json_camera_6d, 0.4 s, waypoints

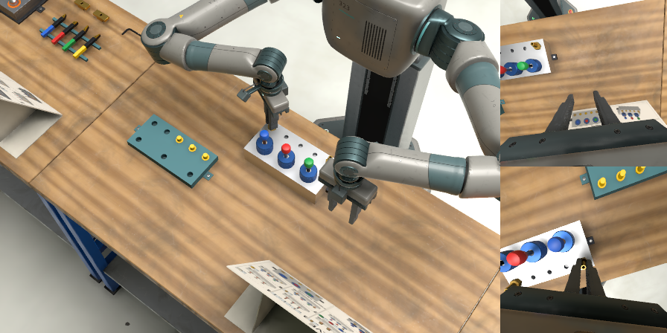R 61 -126 1933, 4 50 86, -42 -77 47, 12. L 226 110 1648, 5 50 86, 78 52 -34, 48. Base. Camera 1701, -4 -50 -86
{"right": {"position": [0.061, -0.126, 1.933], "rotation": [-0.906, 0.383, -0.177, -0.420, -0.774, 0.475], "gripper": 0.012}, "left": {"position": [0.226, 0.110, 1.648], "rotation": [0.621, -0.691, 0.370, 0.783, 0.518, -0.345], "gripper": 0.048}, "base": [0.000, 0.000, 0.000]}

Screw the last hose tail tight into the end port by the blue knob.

{"right": {"position": [0.062, -0.127, 1.935], "rotation": [-0.943, 0.309, -0.128, -0.331, -0.810, 0.484], "gripper": 0.027}, "left": {"position": [0.225, 0.109, 1.648], "rotation": [0.621, -0.691, 0.370, 0.783, 0.518, -0.346], "gripper": 0.048}, "base": [0.000, 0.000, 0.000]}
